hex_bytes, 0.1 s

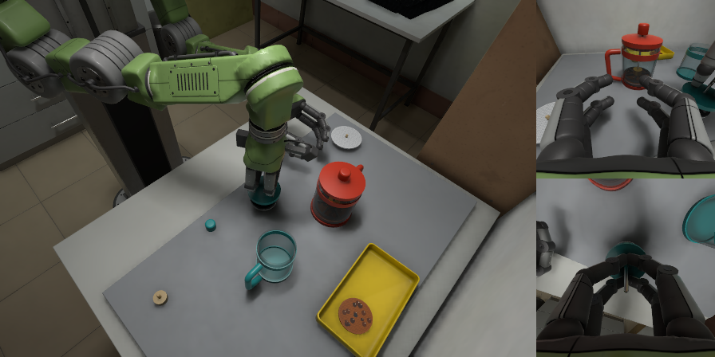R 11 520 364, 0 100 0, -25 0 -97, 0, tips 18 -2 145, 18 7 145, -18 7 145, -18 -2 145. L 117 515 467, 53 24 -81, -84 0 -55, 36, tips 18 26 146, 18 -26 146, -18 -25 146, -18 26 146. Base. Camera 600, 3 81 59, 100 -4 0

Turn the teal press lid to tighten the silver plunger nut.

7FD8057F97FE801533FF18007B183580087385A80087485A80078C85A800800800800800800B73800800800800800800800800800800800800800800800
